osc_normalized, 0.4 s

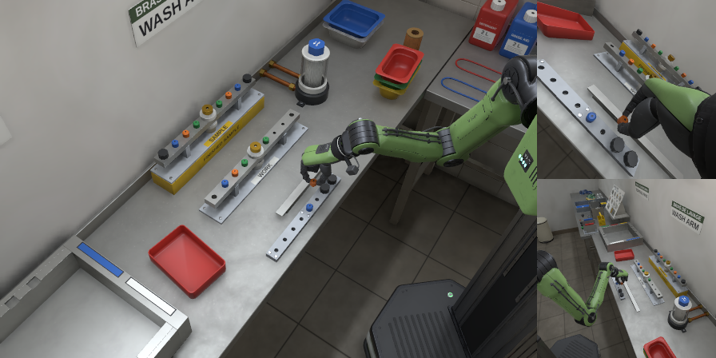R 479 -279 73, 0 0 -100, 89 -46 0, 7, tips 16 30 124, 16 60 126, 6 44 65, -10 42 58. Base. Camera 736 567 1183, -10 -61 -79, -99 14 1

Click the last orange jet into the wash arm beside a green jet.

[0.167, -0.427, 0.152, -0.004, -0.001, -0.436, 1.00, 0.000, 0.000, 0.000, 0.000, 0.000, 0.000, 0.000, 0.000, 0.000, 0.000, 0.000, 0.000, 0.000, 0.000, 0.000]
